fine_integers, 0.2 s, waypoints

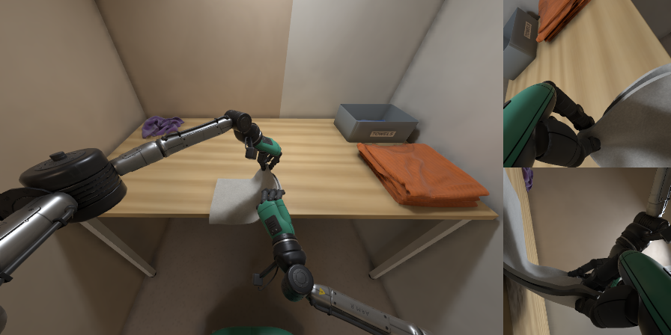R 456 -69 88, 86 -31 -40, 50 65 57, 2, tips 17 44 124, 23 59 128, 4 62 123, -13 53 122, -28 55 109. L 593 -55 102, 14 6 -99, -21 98 3, 2, tips 15 -36 125, 21 -53 126, 8 -53 127, -13 -47 122, -27 -49 109. Base. Head 0 34. Camera 143 0 503, 75 0 -67, 0 -100 0
45584,-6900,8850,9744,17360,2142,176,1688,4394,12410,2285,5914,12788,444,6226,12323,-1283,5271,12158,-2762,5513,10947,59272,-5493,10246,-3157,29744,668,181,1510,-3599,12481,2134,-5261,12634,793,-5299,12659,-1257,-4651,12203,-2709,-4927,10948,0,0,0,12,6021

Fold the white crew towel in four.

45605,-5648,9759,8636,17217,1221,0,2117,8505,9710,1798,2528,11172,475,5670,12079,-1285,5357,12160,-2774,5580,10946,59327,-4028,11193,-3162,29759,539,0,2154,-8126,9837,1838,-2558,11268,494,-3861,11818,-1255,-4733,12199,-2708,-4921,10948,-42,14,-9,20,6024
